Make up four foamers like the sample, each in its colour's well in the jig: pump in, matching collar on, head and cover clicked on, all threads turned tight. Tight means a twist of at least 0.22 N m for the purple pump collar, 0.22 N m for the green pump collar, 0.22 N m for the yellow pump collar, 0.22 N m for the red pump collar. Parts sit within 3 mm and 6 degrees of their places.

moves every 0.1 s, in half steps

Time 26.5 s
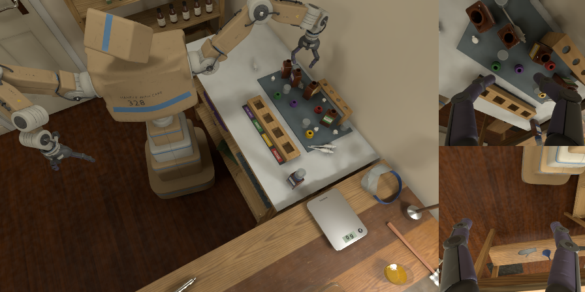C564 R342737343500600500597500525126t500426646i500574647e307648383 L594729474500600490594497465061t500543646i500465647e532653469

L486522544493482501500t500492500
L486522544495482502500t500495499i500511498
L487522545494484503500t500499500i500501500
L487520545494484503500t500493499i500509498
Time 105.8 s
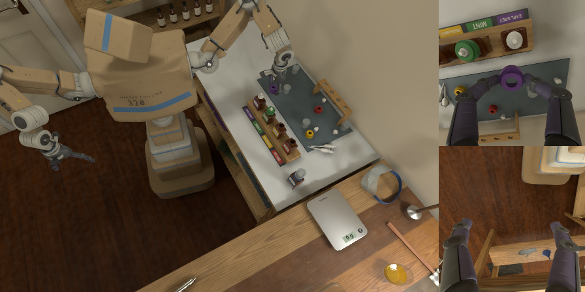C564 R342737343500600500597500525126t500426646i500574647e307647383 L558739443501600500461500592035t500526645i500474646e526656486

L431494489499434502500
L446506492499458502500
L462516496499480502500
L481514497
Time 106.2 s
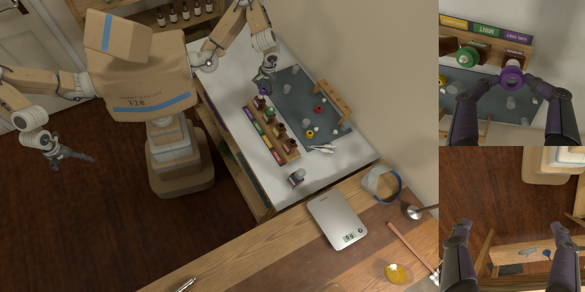C564 R342737343500600500597500525126t500426646i500574647e307648383 L546740441501600500434500575035t500526645i500474646e524658489

hold
hold
hold
L498504504t500485495i500522493
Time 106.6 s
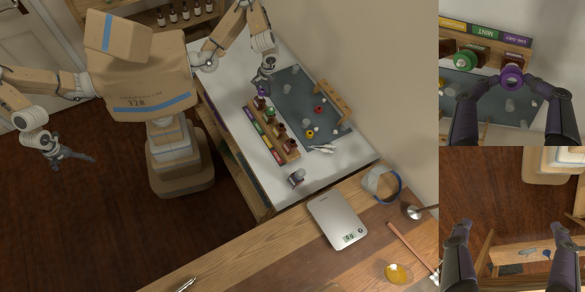C564 R342737343500600500597500525126t500426646i500574647e307648383 L546741440500600500434500575035t500526645i500474646e525659489

L498512504t500483495i500524492
L499522502499500502500
L499526502i500524492
L499524502t500483494
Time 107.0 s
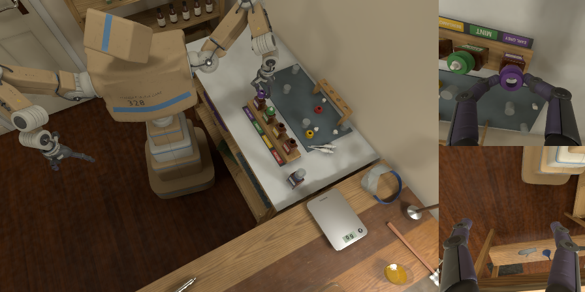C564 R342737343500600500597500525126t500426646i500574647e307648383 L546745441499600500434499575034t500525646i500474646e527661490

L497520501
L497516501
L499510502499502497500
L498504504499512497500
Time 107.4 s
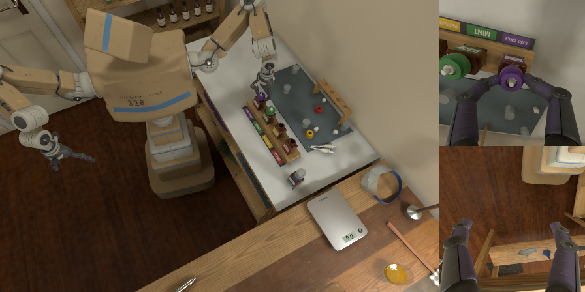C564 R342737343500600500597500525126t500426646i500574647e307648383 L546749440499600500434500575034t500525645i500474646e529663490

L499500502500528500500
L500500500500564500500
L500500500500600500500
L499500502500618500500
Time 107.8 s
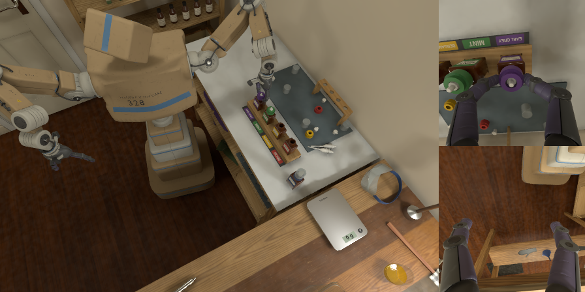C564 R342737343500600500597500525126t500426646i500574647e307648383 L546749441500600500470500595034t500525645i500474646e529663489

L499500502500624500500
L500500500500624500500
L500500500500622500500
L500500500500624500500
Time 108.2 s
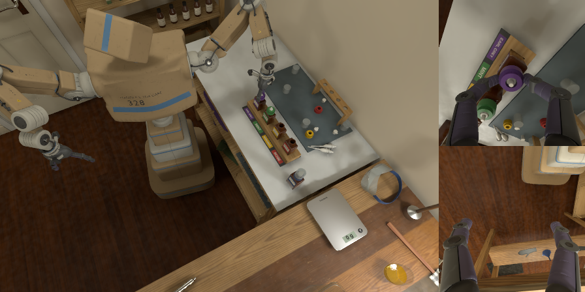C564 R342737343500600500597500525126t500426646i500574647e307648383 L546749441500600500553500585034t500525645i500474646e528662489

L499500502500624500500
L498500499500624500500
L498500499501622498500
L498500499498624499500
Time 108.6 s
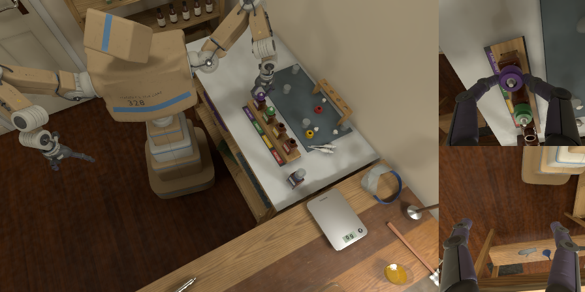C564 R342737343500600500597500525126t500426646i500574647e307648383 L546750440500600501599500513034t500525645i500474646e528661488

L497500501500622500500
L499500502500622500500
L500500500500624500500
L500500500498624499500
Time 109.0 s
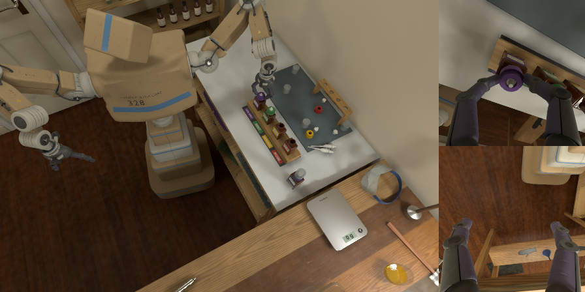C564 R342737343500600500597500525126t500426646i500574647e307648383 L546750440500600500575500433034t500525645i500474646e528661488

L497500501498624499500
L497500501499624497500
L497500501501624498500
L499500502500624500500
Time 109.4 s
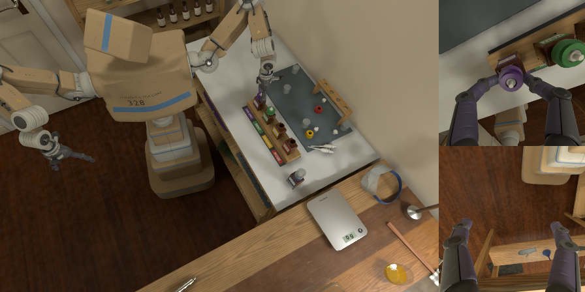C564 R342737343500600500597500525126t500426646i500574647e307648383 L546750440501600500496500400034t500525645i500474646e527660488

L499500502500622500500
L499500502500622500500
L497500501500626500500
L497500501500624500500
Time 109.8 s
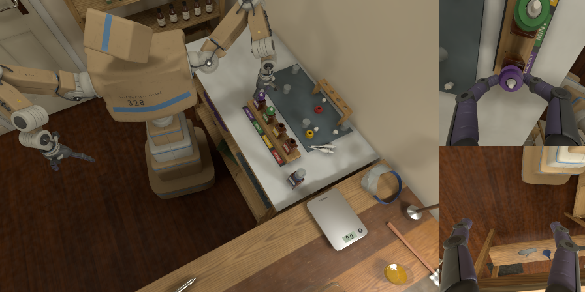C564 R342737343500600500597500525126t500426646i500574647e307648383 L546750440501600500421500438034t500525645i500474646e527660488

L499500502500614500500
L499500502500576500500
L499500502499532502500
hold
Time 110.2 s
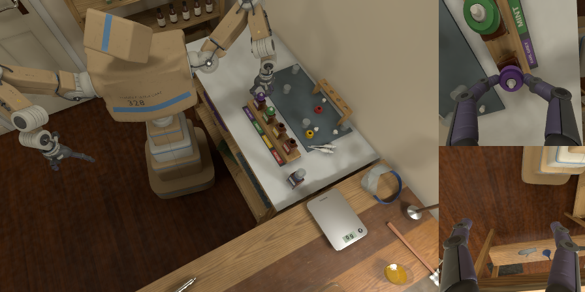C564 R342737343500600500597500525126t500426646i500574647e307648383 L545750440500600499401500488034t500525645i500474646e527659488

hold
L500498500500498500500t500488496i500519494
L500498500500488500500t500496499i500507499
L500496500500452500500t500501500i500499500
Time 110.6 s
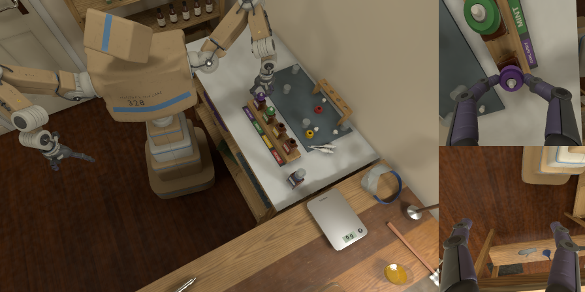C564 R342737343500600500597500525126t500426646i500574647e307648383 L546750440500600499401500485035t500525645i500474646e527659488

L499494502500414500500t500503500i500497500
L501494503500392500500t500504500i500495500
L499496502500386500500
L499498502500384500500i500498500
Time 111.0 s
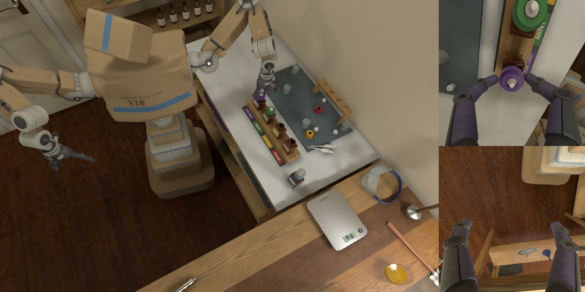C564 R342737343500600500597500525126t500426646i500574647e307648383 L546749440500600499434500425044t500530645i500469646e527660488

L498498504500384500500t500502500i500499500
L498496504500382500500t500502500
L497496501500384500500t500502500i500499500
L497498501500382500500
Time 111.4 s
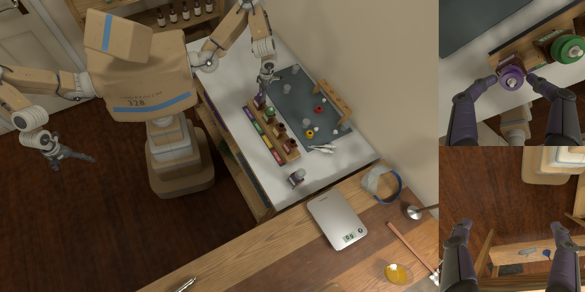C564 R342737343500600500597500525126t500426646i500574647e307648384 L546749441500600500510500401046t500532645i500469646e527660489

L497498501500382500500
L499498502500384500500t500501501
L499498502500384500500
L499498502500384500500
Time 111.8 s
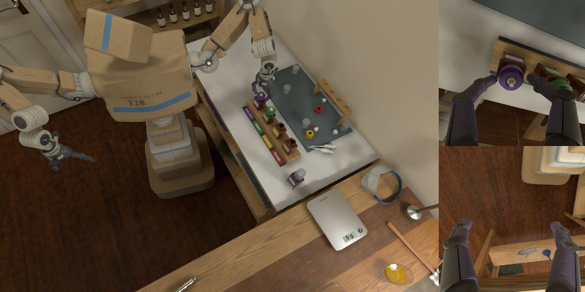C564 R342737343500600500597500525126t500426646i500574647e307648383 L546750440500600500581500441048t500533646i500468646e528661489

L497496501500382500500
L497496501500384500500
L497498501500382500500
L499498502500384500500
